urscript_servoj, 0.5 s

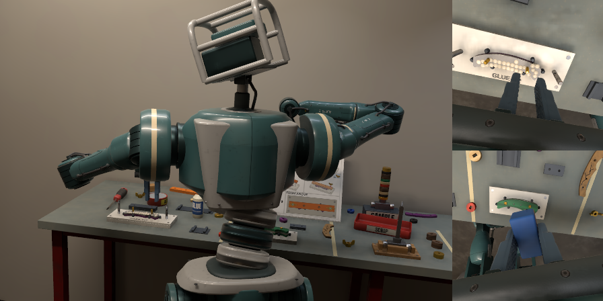R joints 115 63 -97 139 -72 91 -105, 292 -210 1027, 1 0 -100, 1 -100 0, 30. L joints 56 43 -56 106 68 -103 32, 446 206 891, 1 -1 -100, -35 -94 1, 22. Torso joints 383. Base. Camera -1063 243 1388, 96 -18 -21, -18 -98 5
servoj([1.9985, 1.0974, -1.6967, 2.4229, -1.2627, 1.5905, -1.8322]) # right
rq_move(186) # right
servoj([0.9721, 0.7554, -0.9849, 1.8481, 1.1946, -1.8052, 0.5629]) # left
rq_move(203) # left
set_torso([0.383])
set_base([0.000, 0.000, 0.0000])

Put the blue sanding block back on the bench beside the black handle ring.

servoj([1.9961, 1.1003, -1.6987, 2.4252, -1.2666, 1.5885, -1.8333]) # right
rq_move(206) # right
servoj([1.0151, 0.7663, -1.0095, 1.8558, 1.2327, -1.8098, 0.5802]) # left
set_torso([0.384])
set_base([0.000, -0.001, 0.0028])
